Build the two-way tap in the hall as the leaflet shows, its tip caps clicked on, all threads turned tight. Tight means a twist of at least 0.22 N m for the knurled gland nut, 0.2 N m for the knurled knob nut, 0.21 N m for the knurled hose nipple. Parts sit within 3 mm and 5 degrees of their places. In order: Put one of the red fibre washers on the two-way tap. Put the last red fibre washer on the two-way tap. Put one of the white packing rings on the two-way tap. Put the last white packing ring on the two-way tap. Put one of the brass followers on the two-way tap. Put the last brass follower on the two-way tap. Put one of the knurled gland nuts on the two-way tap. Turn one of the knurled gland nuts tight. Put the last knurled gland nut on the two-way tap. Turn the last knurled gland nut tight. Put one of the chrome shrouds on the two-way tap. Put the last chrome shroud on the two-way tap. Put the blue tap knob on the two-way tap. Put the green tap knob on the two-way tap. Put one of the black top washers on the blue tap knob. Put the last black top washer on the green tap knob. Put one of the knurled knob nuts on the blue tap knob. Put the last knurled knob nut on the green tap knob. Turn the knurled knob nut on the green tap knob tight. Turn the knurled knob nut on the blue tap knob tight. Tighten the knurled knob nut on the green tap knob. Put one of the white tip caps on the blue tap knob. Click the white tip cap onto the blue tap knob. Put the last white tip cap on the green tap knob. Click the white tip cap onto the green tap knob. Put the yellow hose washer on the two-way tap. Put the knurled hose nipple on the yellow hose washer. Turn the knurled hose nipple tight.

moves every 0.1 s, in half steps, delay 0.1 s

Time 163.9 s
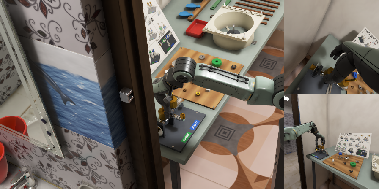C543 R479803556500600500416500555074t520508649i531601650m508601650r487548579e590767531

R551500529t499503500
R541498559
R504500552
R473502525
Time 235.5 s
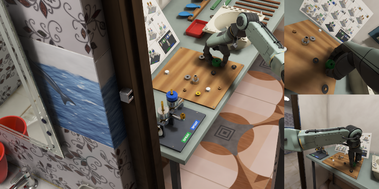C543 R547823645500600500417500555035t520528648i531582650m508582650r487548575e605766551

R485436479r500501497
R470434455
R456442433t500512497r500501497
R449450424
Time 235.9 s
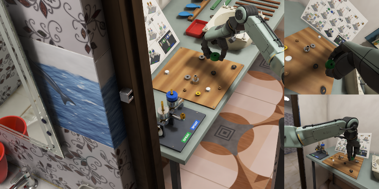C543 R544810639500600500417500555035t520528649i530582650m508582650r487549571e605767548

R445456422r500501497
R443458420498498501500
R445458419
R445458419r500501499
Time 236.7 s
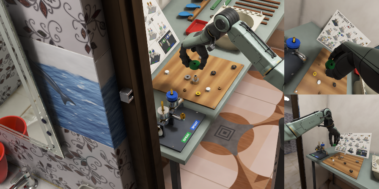C543 R520790603500600501416500555035t519528648i530581650m508582650r487551567e604769537

R441468417
R441476414
R441482414
R440488412500498500500
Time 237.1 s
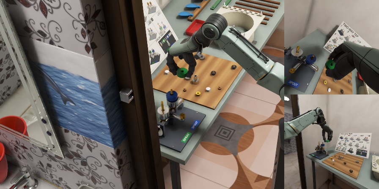C543 R507783584500600501416500554035t519528648i530581650m508582650r487551567e600768535

R440494412
R443498416
R447502422
R461512444
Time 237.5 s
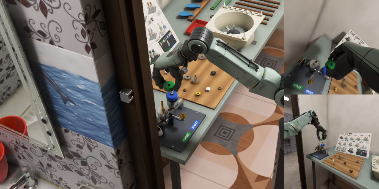C543 R494782565500600501416500554035t519528648i530581650m508582650r487551567e593767533

R480520470
R493514488
hold
hold
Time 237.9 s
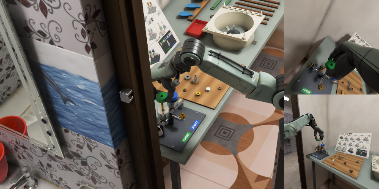C543 R488785556500600501416500554035t519528648i530581650m508582650r487551567e591767531

hold
R500504500
R498506501
R500508503
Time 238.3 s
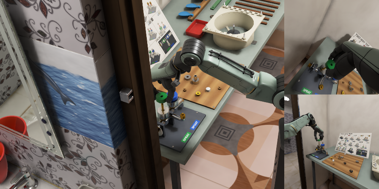C543 R488785556500600501416500554035t519528648i530581650m508582650r487551567e591767531

R501506502
R502506499
R500508500
hold
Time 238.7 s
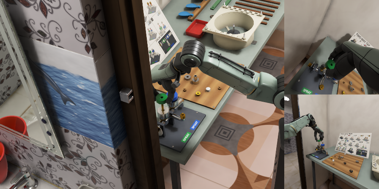C543 R488786556500600500416500554035t519528648i530581650m508582650r487551567e592767531

hold
hold
R500516500
R500532500
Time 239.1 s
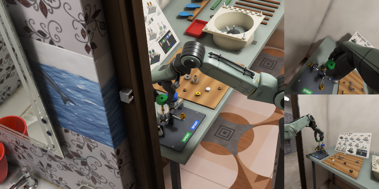C543 R488788556500600500416500554035t519528648i530581650m508582650r487551567e592767531

R502538499
R500534500
R500526500
R500518500
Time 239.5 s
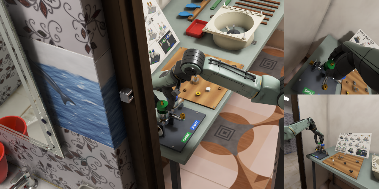C543 R488795556500600500416500554035t519528648i530581650m508582650r487551567e595768530

hold
hold
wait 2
Rt501509499i500495499m500495499
Rt500503500i500498500m500498500
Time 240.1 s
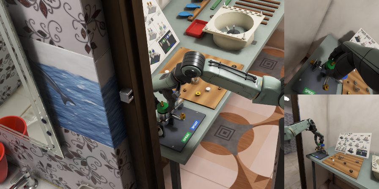C543 R488797556500600500416500554035t519528648i530581650m508582650r487551567e596768530

Rt500499500i500501500m500501500
hold
Ri500501500
Rt500499500i500501500m500501500
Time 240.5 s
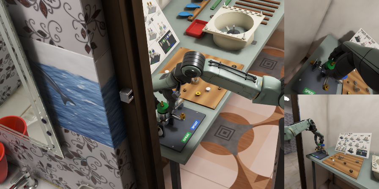C543 R488797556500600501416500554038t519526649i531582650m508583650r487551567e596768530

Rt500497500i499503500m500503500
Rt500493500i500508500m500507500r500499504
Rt500495500r500497507
Rt500498500r500497508
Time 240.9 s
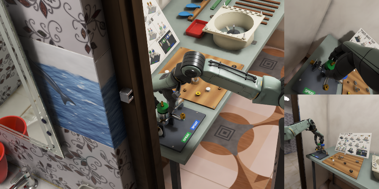C543 R488797556500600501416500554045t519523649i530586651m508587650r487551568e596768530

Rt500501500r500499507
Rr500500505
R500498500
R502480499r500500502
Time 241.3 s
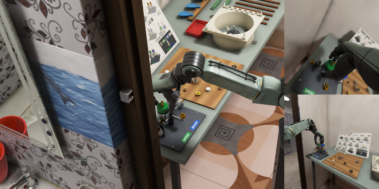C543 R488797556500600501416500554050t519521649i531591651m508591650r487548578e596768530

R504460502
R511440514
R521432529
R540458555
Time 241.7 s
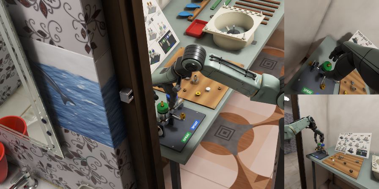C543 R489787558499600501416499554050t519522649i531591651m508591650r487548580e593767532

R557496577
R563518585499500498500
R565528584
R562532584
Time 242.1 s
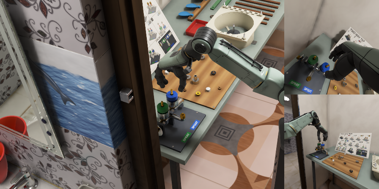C543 R501786575500600500415500553050t519522649i531591651m508591650r487548580e601769533

R561534582
R562536581
R562536581
R561536582
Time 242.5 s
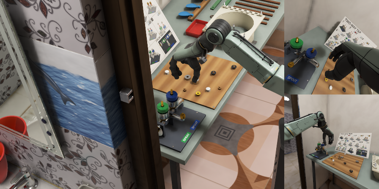C543 R515794594500600499415500553050t519522649i531591651m508591650r487548580e607769533

R561534582
R561534582
R561534582
R562536581
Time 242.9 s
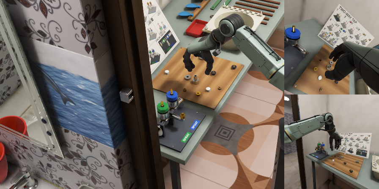C543 R527801610500600499415500553050t519522649i531591651m508591650r487548580e608769535

R560538578
R548544564
R533550545
R518548524
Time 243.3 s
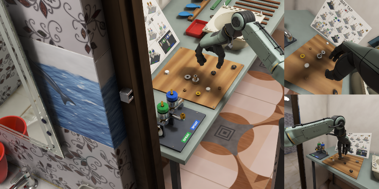C543 R541811628500600499415500553050t519522649i531591651m508591650r487548580e607768541

R507538510
R501522502
hold
hold
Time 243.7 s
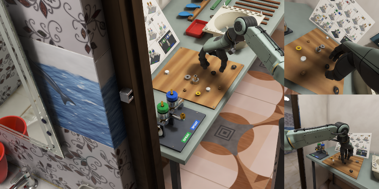C543 R543818630500600500416500554050t519522649i531591651m508591650r487548580e608768541

hold
Rt500503500i500495499m500496500
Rt500507500i500493499m500493500
Rt500510500m500490500
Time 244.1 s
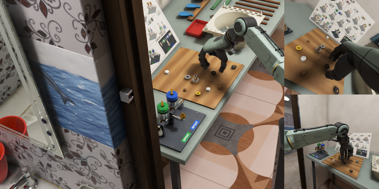C543 R542818630500600500416500554043t519524649i531587650m508587650r487548580e608768541

Rt500504500i500496500m500495500
Rt500503500i500496500m500496500
Rt500503500i500496500
Rt501502499i500499500m500498499
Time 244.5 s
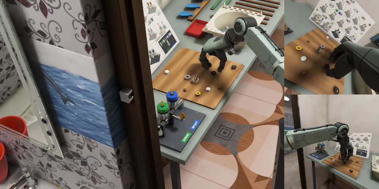C543 R542818630500600500416500554031t519531649i531581650m508580650r487548580e608768541

Rt501514497i499494499m500492498r500500498
Rt500501500i500499500m500499500r500500501
Rt500506499i500497499m500497499r500500499
R500506500t499495502i500501501m500504501r500500501
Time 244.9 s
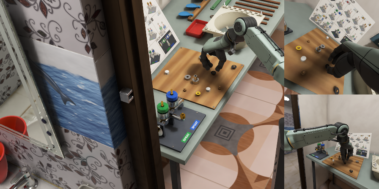C543 R542818630500600500416500554021t520537647i530578649m508576649r487548579e608768541

R500516500t500496501i500501501
R500522500
R500522500
R500518500
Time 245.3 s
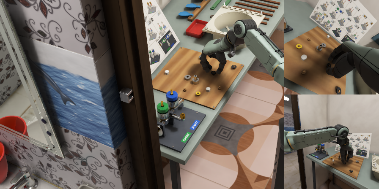C543 R542822630500600500416500554027t519533649i531579650m508579650r487548580e608769541

R500514497
R500508500
R500504500
hold
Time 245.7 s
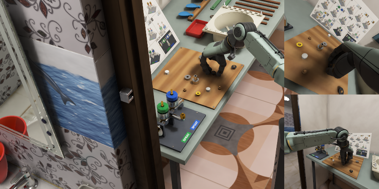C543 R542824630500600500416500554027t520533649i531579650m508579650r487548580e608769540

hold
R500500500500498500500t500504500i500496500m500497500
Rt500505500i500495500m500495500
Rt500505500i500494500m500495500
Rt500504500i500494500m500495500
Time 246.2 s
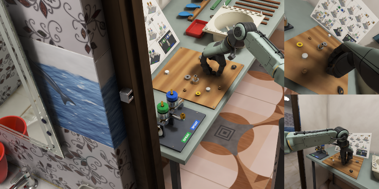C543 R542824630500600500415500553022t520536649i531576650m508577650r487548580e608769540

Rt500504500i500494500m500495500
Rt500499500i500496500m500495500
Rt500503499i500498499m500499499r500500499
Rt500504499r500500497
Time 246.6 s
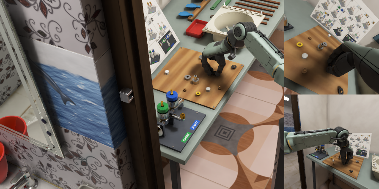C543 R542824630500600500415500553015t520536649i531570651m508571651r487548580e608769541

hold
Rr500500497
R500496500r500501497
R500490500
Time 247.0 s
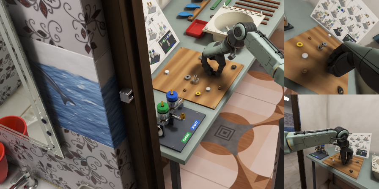C543 R542824630500600500415500553015t520538649i531570650m508573650r487548576e608769540

R500484500
R499476498
R493456490
R483440480
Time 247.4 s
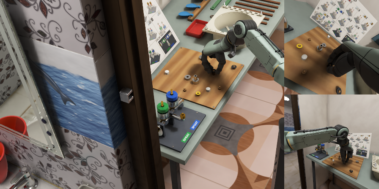C543 R542819629500600500415500553015t519538649i531570650m508573650r487549574e608769540

R469440461
R454446442
R449452431
R447456428
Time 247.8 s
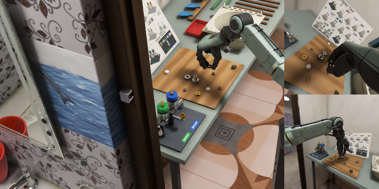C543 R534806619500600501415500553015t519538649i531570650m508573650r487549574e608769536

R445456429
R446458430
R446458430
R445458429498500501500
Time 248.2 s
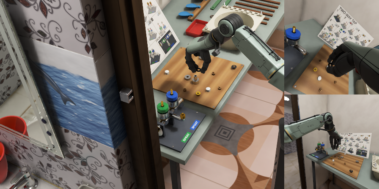C543 R524798605500600501415500553015t519538649i531570650m508573650r487549574e607769534

R445458429
R445458429
R443460430
R442466428t501504499
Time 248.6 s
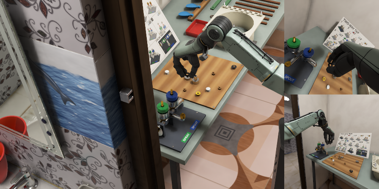C543 R511788589500600501415500553015t519538649i531570650m508573650r487549574e604769534

R445480429
R450494435
R468512457
R487524482
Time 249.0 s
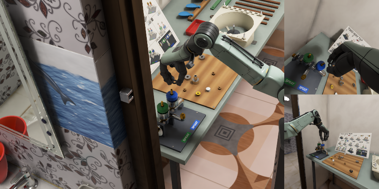C543 R499784574500600501415500553014t520538649i531571650m508573650r487549574e597768534

R498520497
hold
R500500500
hold
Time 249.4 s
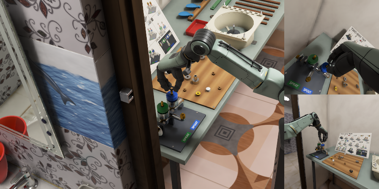C543 R497787571500600500415500553014t520538649i531571650m508573650r487549574e598768533

hold
R499502498
hold
R499502498
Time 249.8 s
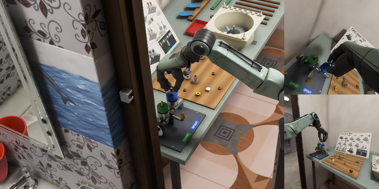C543 R497787571500600500415500553014t520538649i531571650m508573650r487549574e598768533

R500502500
R500504500
R500506500
R502506499
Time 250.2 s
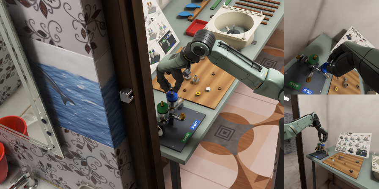C543 R497788571500600500415500553014t520538649i531571650m508573650r487549574e598768533

R502504499
R500502500
hold
hold
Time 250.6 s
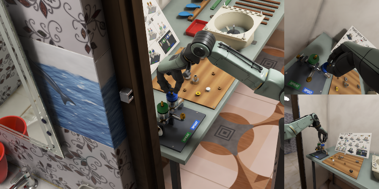C543 R497789571500600500415500553014t520538649i531571650m508573650r487549574e599768533

R501508502
R501516502
R502516499
R502512499
